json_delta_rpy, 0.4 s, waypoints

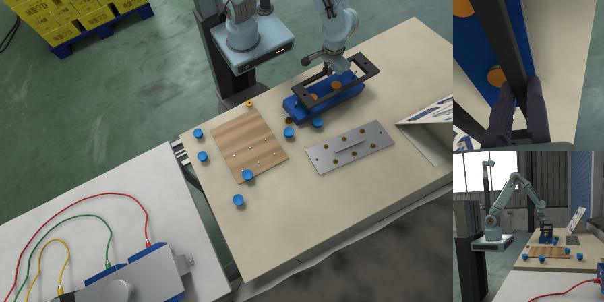R 468 155 120, -1 6 -100, -100 -4 1, 14. Base. Camera 899 -348 837, -40 3 -92, 42 90 -15

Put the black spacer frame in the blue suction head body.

{"arm": {"position": {"x": -4.7, "y": -26.9, "z": -2.1}, "rotation": {"roll": 0.0, "pitch": -0.3, "yaw": -0.5}, "grip": 0.00}, "base": {"forward": 0.0, "left": -0.1, "turn_left": 0.0}}
